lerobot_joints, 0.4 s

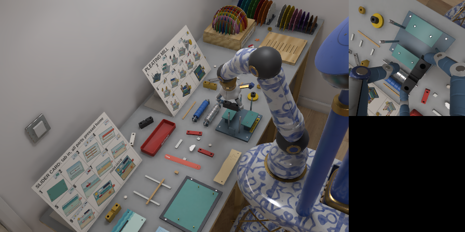R joints -24 18 -49 129 -10 31 -106, 383 -202 176, 2 -35 -94, -3 94 -35, 61, tips 0 -23 143, 43 17 146, -44 18 146. Torso joints 579. Base. Camera -65 815 1290, 42 -54 -73, -84 -53 -9
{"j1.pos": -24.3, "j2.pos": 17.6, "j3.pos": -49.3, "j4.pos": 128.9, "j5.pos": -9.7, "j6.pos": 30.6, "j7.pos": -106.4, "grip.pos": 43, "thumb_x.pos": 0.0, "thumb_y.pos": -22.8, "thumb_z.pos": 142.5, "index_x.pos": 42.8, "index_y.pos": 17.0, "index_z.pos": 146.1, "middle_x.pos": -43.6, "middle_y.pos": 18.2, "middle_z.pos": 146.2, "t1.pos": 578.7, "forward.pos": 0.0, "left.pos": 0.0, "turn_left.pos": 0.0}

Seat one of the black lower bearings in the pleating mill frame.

{"j1.pos": -29.5, "j2.pos": 14.1, "j3.pos": -52.1, "j4.pos": 133.9, "j5.pos": -13.9, "j6.pos": 30.7, "j7.pos": -101.0, "grip.pos": 33, "thumb_x.pos": 0.0, "thumb_y.pos": -22.4, "thumb_z.pos": 142.1, "index_x.pos": 23.0, "index_y.pos": 13.1, "index_z.pos": 142.6, "middle_x.pos": -23.5, "middle_y.pos": 13.9, "middle_z.pos": 142.9, "t1.pos": 578.7, "forward.pos": 0.1, "left.pos": 0.2, "turn_left.pos": 0.0}
